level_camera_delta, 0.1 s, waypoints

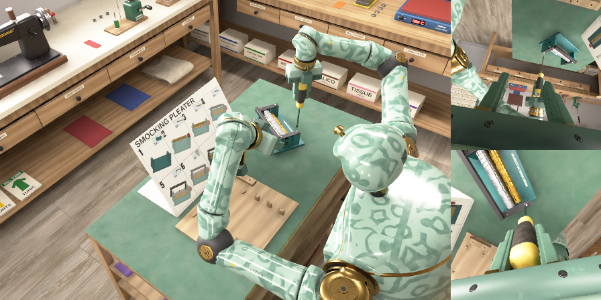R 229 845 1086, 1 100 0, 99 -1 16, 29. L 92 734 752, 46 69 56, -77 0 63, 50. Base. Camera 1097, -3 71 70, 100 4 0

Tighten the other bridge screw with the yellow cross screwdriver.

R502516500500501500471 L500500500500500500500 B500500500
